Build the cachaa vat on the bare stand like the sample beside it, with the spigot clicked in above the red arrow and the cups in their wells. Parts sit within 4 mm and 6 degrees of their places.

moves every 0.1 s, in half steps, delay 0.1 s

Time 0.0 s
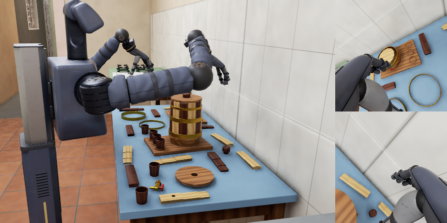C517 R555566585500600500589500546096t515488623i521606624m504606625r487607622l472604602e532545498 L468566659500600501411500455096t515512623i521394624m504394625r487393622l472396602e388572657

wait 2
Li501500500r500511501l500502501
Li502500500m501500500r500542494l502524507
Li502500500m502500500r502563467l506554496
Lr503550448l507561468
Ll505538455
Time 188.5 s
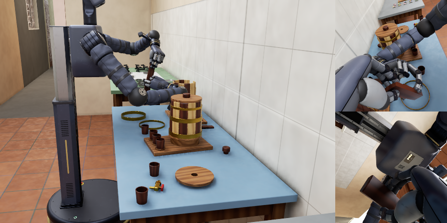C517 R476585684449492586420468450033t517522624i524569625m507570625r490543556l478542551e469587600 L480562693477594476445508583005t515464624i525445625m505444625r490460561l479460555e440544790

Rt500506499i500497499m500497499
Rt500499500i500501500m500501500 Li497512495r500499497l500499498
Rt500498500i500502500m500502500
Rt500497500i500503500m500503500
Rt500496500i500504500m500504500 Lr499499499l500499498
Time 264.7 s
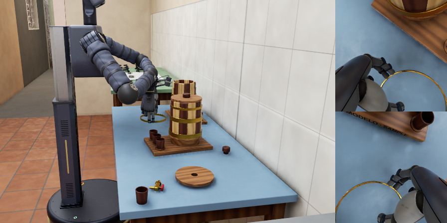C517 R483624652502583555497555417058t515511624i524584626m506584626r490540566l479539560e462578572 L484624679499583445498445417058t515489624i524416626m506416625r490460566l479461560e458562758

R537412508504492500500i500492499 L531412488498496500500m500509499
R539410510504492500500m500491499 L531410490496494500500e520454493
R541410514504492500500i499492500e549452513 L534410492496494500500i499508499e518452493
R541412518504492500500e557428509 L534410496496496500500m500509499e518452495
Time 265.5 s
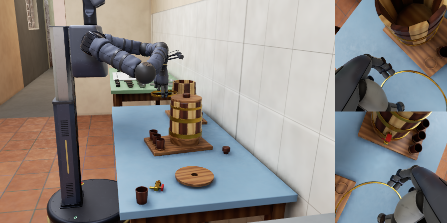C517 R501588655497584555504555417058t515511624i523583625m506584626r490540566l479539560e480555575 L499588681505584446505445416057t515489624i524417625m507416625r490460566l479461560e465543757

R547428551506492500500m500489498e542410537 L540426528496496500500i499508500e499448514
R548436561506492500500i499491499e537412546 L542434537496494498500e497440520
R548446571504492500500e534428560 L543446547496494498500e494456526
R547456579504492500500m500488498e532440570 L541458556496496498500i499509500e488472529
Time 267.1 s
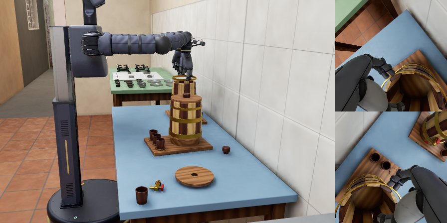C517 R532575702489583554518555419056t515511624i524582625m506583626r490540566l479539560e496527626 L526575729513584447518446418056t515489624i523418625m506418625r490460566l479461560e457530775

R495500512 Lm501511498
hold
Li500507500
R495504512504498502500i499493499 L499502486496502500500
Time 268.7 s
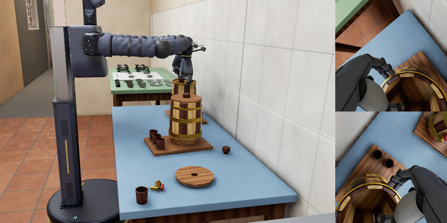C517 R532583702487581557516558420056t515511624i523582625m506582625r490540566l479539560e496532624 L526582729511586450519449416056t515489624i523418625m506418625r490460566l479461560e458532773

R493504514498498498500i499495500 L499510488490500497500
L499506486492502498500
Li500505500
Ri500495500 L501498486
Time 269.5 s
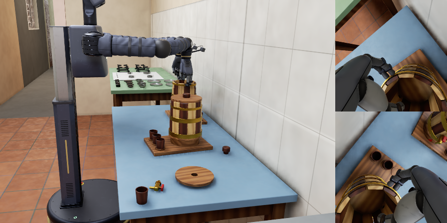C517 R532584702488583554517555418056t515511624i524582626m506582625r490540566l479539560e496532626 L526584729512584447519446418056t515489624i524418625m506418625r490460566l479461560e457534775

R495514512 L501514486
R495520512 L501518488
R495520510 L501518488
R496512506 L500512492
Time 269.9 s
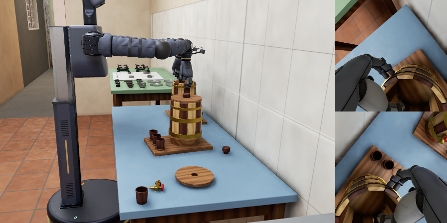C517 R532587702488583554517555418056t515511624i523582625m506582625r490540566l479539560e496533626 L526587729512584447519446418056t515489624i524418625m506418625r490460566l479461560e457535775

R496504502i500495500 L498506496m501511499
R498496496m501489498e501492488 L496496504
R499490490i500497500m501491498 L494490508
R501486490i500499500 L497486510i500501500m500506499
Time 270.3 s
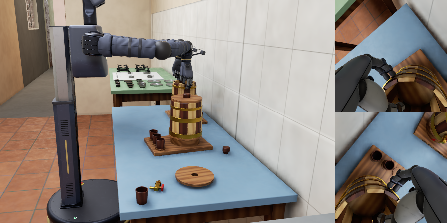C517 R532587701488583555518556419051t515511624i523578625m507576624r490540566l479539560e496533624 L526587730512583446518445419051t515489624i523422625m507424625r490460566l479461560e456536776

R501488490i500503500m500497499 L496488508i500497500m499503499
Ri500504500m499504501 L498492506i500496500m499496500
Ri500504500m499509502 Li500496500m500492501
Rm499509501 Lm500492501
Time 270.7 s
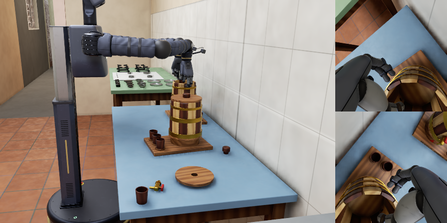C517 R532586700487582555518557420052t515511624i524581625m507575624r490540566l479539560e497532623 L525586732512583446518444419052t515489624i523419625m506425624r490460566l479461560e455535777

Rm500505501
Rm500502500
R498494500 L500494500m500499500
R500486500 L500488500
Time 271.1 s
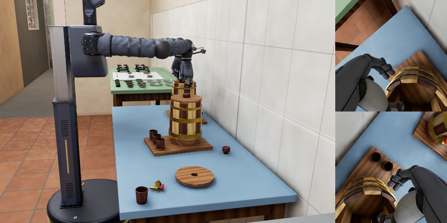C517 R532586700487582555518557420056t515511624i524582625m506582625r490540566l479539560e497532623 L525585732512583446518444419055t515489624i523418625m506418625r490460566l479461560e455535777

R500476500 L500476500
R500466500 L500464500
R498450500 L500450498e502470500
R498440498 L498442498
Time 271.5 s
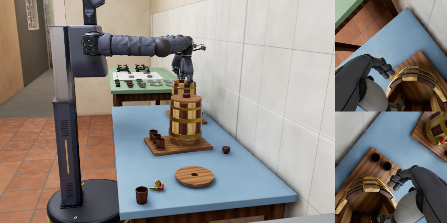C517 R532580700487582555518557420056t515511624i524582625m506582625r490540566l479539560e497530623 L525580732512583446518444419056t515489624i523418625m506418625r490460566l479461560e455533777

R498440500 L498440498
R500446500 L500446500
R500460500 L500460500
R500474500 L500472500
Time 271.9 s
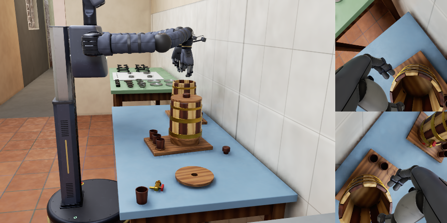C517 R532568699488582555518557420056t515511624i524582625m506582625r490540566l479539560e497525623 L525568732512583446518444419056t515489624i523418625m506418625r490460566l479461560e456527777

R500486500
L500496500
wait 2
B500500499
B500500495
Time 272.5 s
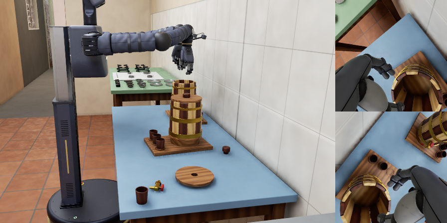C517 R532565699487582555518557420056t515511624i524582625m506582625r490540566l479539560e496523624 L525565732512583446518444419056t515489624i523418625m506418625r490460566l479461560e456525776

B500500488
B500500480
B500500474
R502500496 L502500496 B500500469
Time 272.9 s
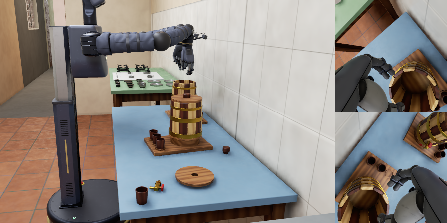C517 R533565695489582556515557419056t515511624i524582625m506582625r490540566l479539560e495523620 L527565727510583445516444418056t515489624i523418625m506418625r490460566l479461560e459525774

B500500463
L500498498 B500500457
B500500452
R498500498500502500500 B500500447
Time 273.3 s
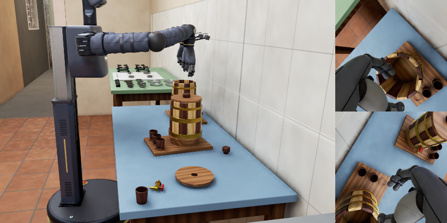C517 R535565679495582557506557418056t515511624i524582625m506582625r490540566l479539560e489523609 L533565712504583444507444417056t515489624i523418625m506418625r490460566l479461560e470525765

L500500496 B500500442
R500500498 B500500437
R500498498 B500500432
B500500428
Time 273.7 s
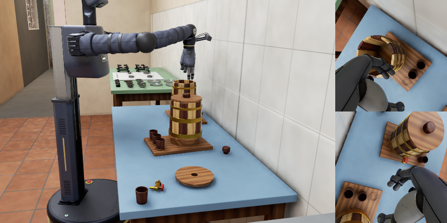C517 R535566653505582556491557418056t515511624i524582625m506582625r490540566l479539560e478523592 L538565685495583445492444417056t515489624i523418625m506418625r490460566l479461560e486525749

R498498498 B500500425
B500500423
B500500420
B500500418
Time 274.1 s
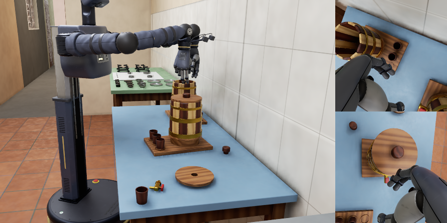C517 R528565620518582554474557422056t515511624i524582625m506582625r490540566l479539560e458523573 L538565651482583447474444421056t515489624i523418625m506418625r490460566l479461560e501525725

B500500416
B500500414
R498500500 B500500413
B500500413
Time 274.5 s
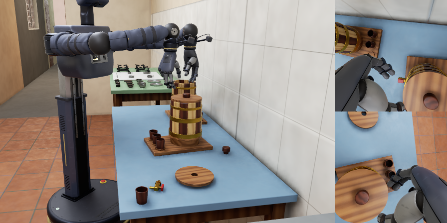C517 R508565582532582547453557433056t515511624i524582625m506582625r490540566l479539560e425523555 L527565609468583454453444431056t515489624i523418625m506418625r490460566l479461560e513525686

B500500414
B500500414
B500500415
B500500417
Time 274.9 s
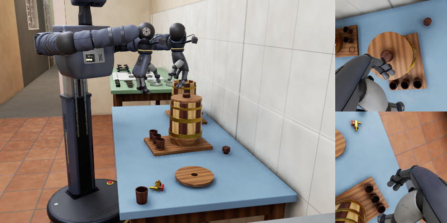C517 R486566556542582538439557445056t515511624i524582625m506582625r490540566l479539560e402523549 L510565578459583463439444443056t515489624i523418625m506418625r490460566l479461560e514525661

B500500419
B500500421
B500500424
B500500428
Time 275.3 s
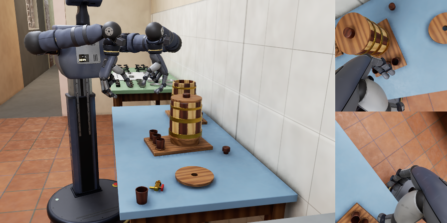C517 R456566535550582527427557461056t515511624i524582625m506582625r490540566l479539560e373523549 L485565551451583474427444460056t515489624i523418625m506418625r490460566l479461560e508525630

B500500432
B500500436
B500500441
B500500446
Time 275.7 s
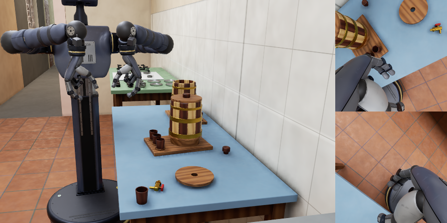C517 R427566524554582516421557477056t515511624i524582625m506582625r490540566l479539560e348523554 L458565533447583484420444476056t515489624i523418625m506418625r490460566l479461560e498525605

B500500451
L502500502 B500500456
R502500500 B500500462
B500500468
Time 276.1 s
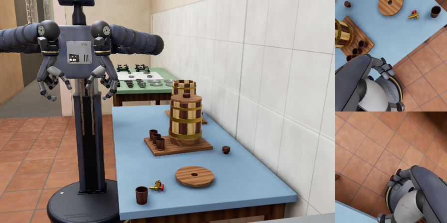C517 R404565519556582508418557489056t515511624i524582625m506582625r490540566l479539560e332523560 L437565523445583492418444488056t515489624i523418625m506418625r490460566l479461560e487525589

R504500502 B500500474
B500500480
L502498502 B500500486
R502498500 L504498502 B500500493
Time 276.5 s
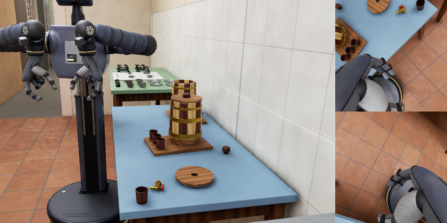C517 R393566518557582503418557496056t515511624i524582625m506582625r490540566l479539560e323523565 L425565520445583497417444495056t515489624i523418625m506418625r490460566l479461560e480525581

B502500498
L502500500 B507500500
B515500501
B524500501
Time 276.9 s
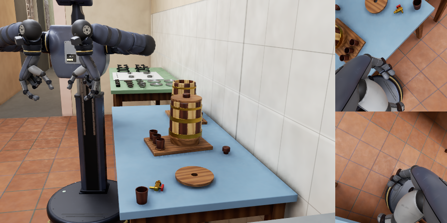C517 R391565517557582502418557497056t515511624i524582625m506582625r490540566l479539560e322523565 L424565519444583497417444496056t515489624i523418625m506418625r490460566l479461560e480525579

B532500501
B539500500
B546500500
B552500500
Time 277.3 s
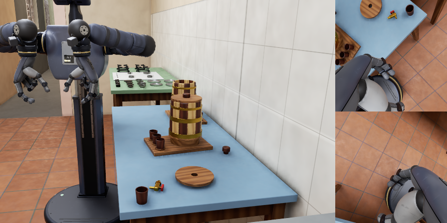C517 R392565504557582503418557497056t515511624i524582625m506582625r490540566l479539560e323523552 L424565506444583497417444496056t515489624i523418625m506418625r490460566l479461560e480525566

B557500501
B560500501
B563500500
B566500500
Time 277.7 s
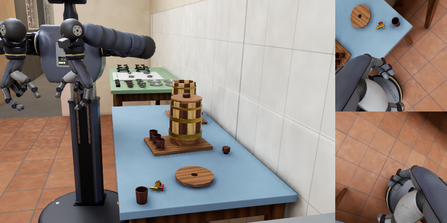C517 R393565480557582503418557497056t515511624i524582625m506582625r490540566l479539560e324523528 L426565482444583497417444496056t515489624i523418625m506418625r490460566l479461560e482525542

B567500500
B567500501
B566500501
R500500502500498500500 B564500501
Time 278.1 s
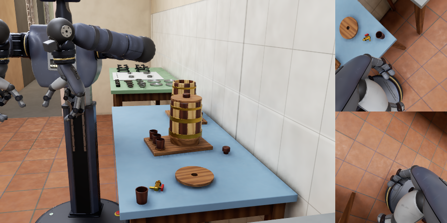C517 R395565451557582503418557497056t515511624i524582625m506582625r490540566l479539560e326523499 L427565453444583497417444496056t515489624i523418625m506418625r490460566l479461560e483525514

B561500500
R500498502500500500500 B556500500
R500498502 B551500500
B546500500
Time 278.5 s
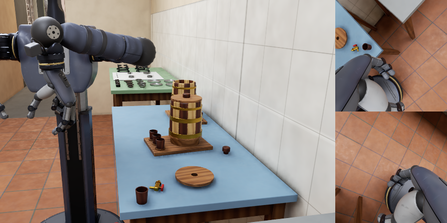C517 R396566425557582503418557496056t515511624i524582625m506582625r490540566l479539560e328523473 L429565426444583498417444495056t515489624i523418625m506418625r490460566l479461560e485525488

B540500500
B532500500
B524500500
B516500500
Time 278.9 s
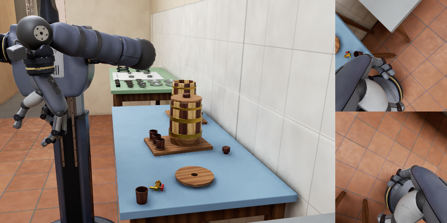C517 R397566407557582504418557496056t515511624i524582625m506582625r490540566l479539560e329523456 L430565409444583498417444495056t515489624i523418625m506418625r490460566l479461560e486525470

B507500501
B501500504
B500500512
B500500524
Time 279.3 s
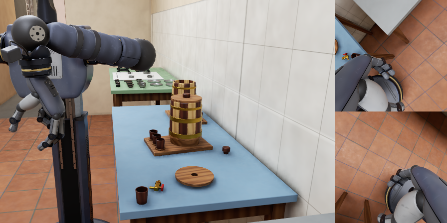C517 R398566403557582504418557496056t515511624i524582625m506582625r490540566l479539560e329523451 L431565405444583497417444495056t515489624i523418625m506418625r490460566l479461560e486525467

L504502500 B500500536
R506502498 B500500546
L506500502 B500500555
B500500563
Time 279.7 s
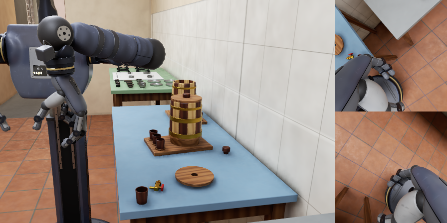C517 R413566405556582509419557488056t515511624i524582625m506582625r490540566l479539560e340523446 L445565410445583492418445487056t515489624i523418625m506418625r490460566l479461560e494525476

B500500569
R502498502 B500500574
L502500500 B500500578
L502500502 B500500580
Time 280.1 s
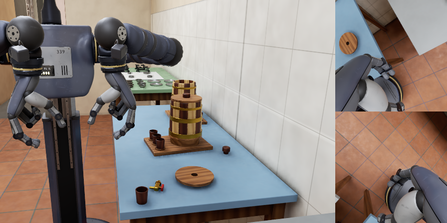C517 R442565412553582520423557472056t515511624i524582625m506582625r490540566l479539560e363523438 L473565424448583481422444471056t515489624i523418625m506418625r490460566l479461560e508525499

B500500580
B500500578
B500500575
R498500500 B500500570
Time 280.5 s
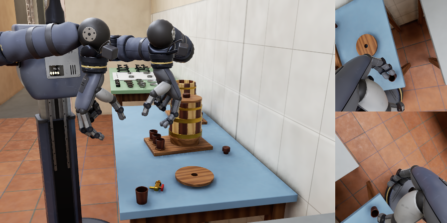C517 R475565429547582532431557454056t515511624i524582625m506582625r490540566l479539560e391523434 L502565447454583469431444453056t515489624i523418625m506418625r490460566l479461560e518525528

B500500564
R498500500 B500500556
L498498498 B500500547
R496500498 B500500536
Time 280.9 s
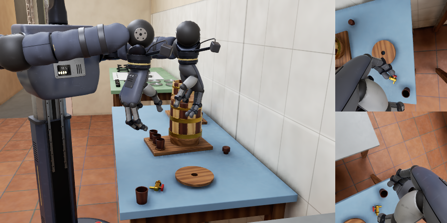C517 R497565447540582540441557442056t515511624i524582625m506582625r490540566l479539560e414523437 L521565471460583461442444441056t515489624i523418625m506418625r490460566l479461560e521525553

B500500525
L496500496 B500500514
R496500496 L496500494500500500500
hold
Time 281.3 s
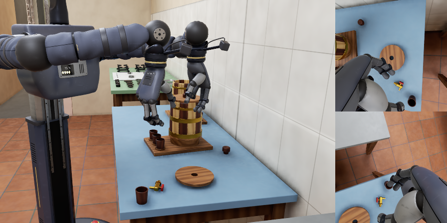C517 R506566457536582543446557437056t515511624i524582625m506582625r490540566l479539560e424523439 L527565482464583457447444436056t515489624i523418625m506418625r490460566l479461560e520525564

hold
R500498500
hold
hold
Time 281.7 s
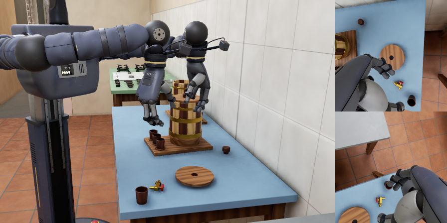C517 R505566456536582544447557437056t515511624i524582625m506582625r490540566l479539560e423523438 L526565481464583457447444436056t515489624i523418625m506418625r490460566l479461560e520525563

R500500500
hold
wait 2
L502512506502504498500t500507500i500493500m500492500
L507526512504510494500t500508500i500492500
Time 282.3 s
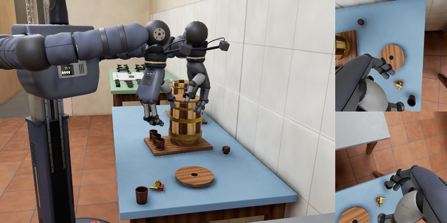C517 R505565456536582544447557437056t515511624i524582625m506582625r490540566l479539560e423523439 L526565481464583457447444436056t515489624i523418625m506418625r490460566l479461560e520525563

L515548521505520488500
L522568531507528482500
L527586540511536477500
L529598546512540473500
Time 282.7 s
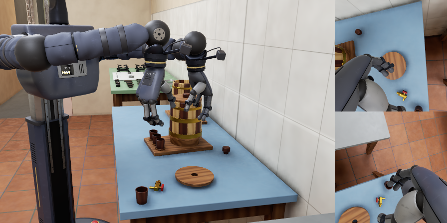C517 R505565456536582544447557437056t515511624i524582625m506582625r490540566l479539560e423523439 L529575485466587466434452443071t515496624i524410625m506410625r490460566l479461560e521529567

L529604548512542471500e507526542
L527606548512542471500
L527606546512542471500
L525608543512542473500
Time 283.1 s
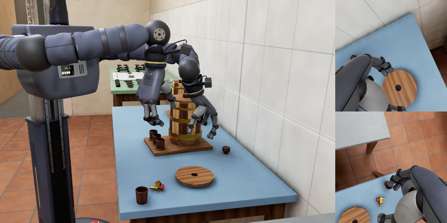C517 R505566456536582544447557437056t515511624i524582625m506582625r490540566l479539560e424523439 L536597496477596483411472463071t515496624i524410625m506410625r490460566l479461560e522535576

L522608539512540473500e497532522
L520606535511538475500
L514590527509530479500
L509572519505522484500
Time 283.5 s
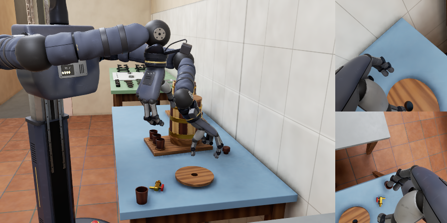C517 R505565456536582544447557437056t515511624i524582625m506582625r490540566l479539560e424523439 L542620505493600497401492491071t515496624i523410625m506410625r490460566l479461560e522543581

L505548510503514490500
L502528506
L500512500
hold
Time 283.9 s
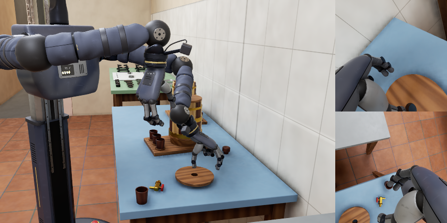C517 R505565456536582544447557437056t515511624i524582625m506582625r490540566l479539560e424523439 L543632508500600501400500502071t515496624i523410625m506410625r490460566l479461560e520549582

hold
hold
L500504500
L500510500
L500518498498502500500
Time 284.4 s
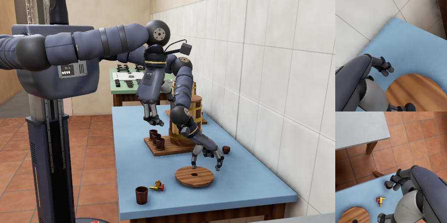C517 R505565456536582544447557437056t515511624i524582625m506582625r490540566l479539560e424523439 L543633508500600501400500502071t515496624i523410625m506410625r490460566l479461560e520549581

L500524498
L498526500e497508490
L498524500
L500518498
